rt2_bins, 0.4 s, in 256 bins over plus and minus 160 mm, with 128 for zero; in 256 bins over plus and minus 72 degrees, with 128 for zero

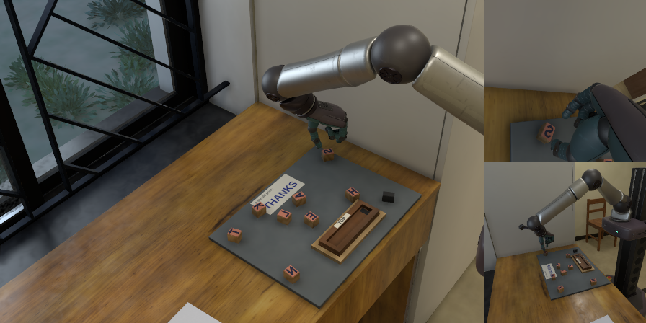R 581 -58 71, -4 -4 -100, -63 -78 5, 21, tips 15 22 124, 15 72 125, 6 44 74, -10 40 66, -21 39 60. Camera -25 982 1040, 49 -58 -65, -79 -61 -6

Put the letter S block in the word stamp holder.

0 128 128 125 128 128 128 200 128 128 128 128 128 128 128 128 128 128 128 128 128 128 128
